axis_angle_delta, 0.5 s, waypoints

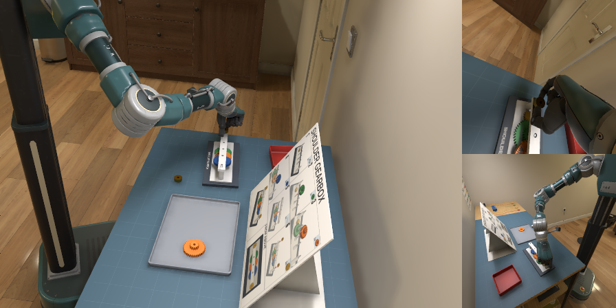R 502 -150 62, 0 -1 -100, 63 78 -1, 9, tips 17 30 106, 18 63 107, 7 45 62, -10 42 56, -22 41 51. Base. Camera 85 -1275 801, 30 77 -57, 94 -32 7

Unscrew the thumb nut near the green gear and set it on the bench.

position: 0.1 0.3 -0.1; rotation: 0.00 0.01 1.00 56.8; gripper: 0.0; thumb: 0.0 0.7 -0.3; index: 0.1 -0.9 -0.4; middle: 0.0 0.0 0.1; ring: 0.0 0.2 -0.1; little: 0.0 0.0 0.0
base: 0.0 0.0 0.0
